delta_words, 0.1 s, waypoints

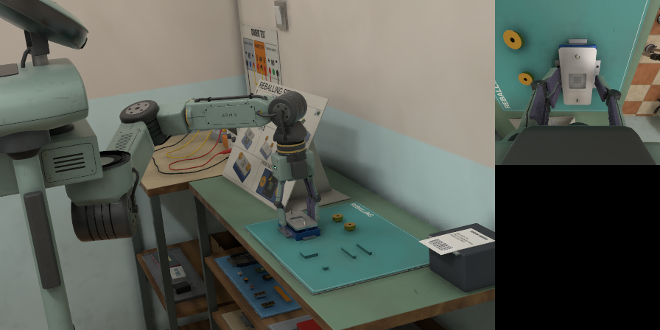R 51 594 1632, 0 100 0, -95 0 -32, 62. Camera 638, -3 27 96, 99 11 0

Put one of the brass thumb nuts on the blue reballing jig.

R up 2 tipaway 0
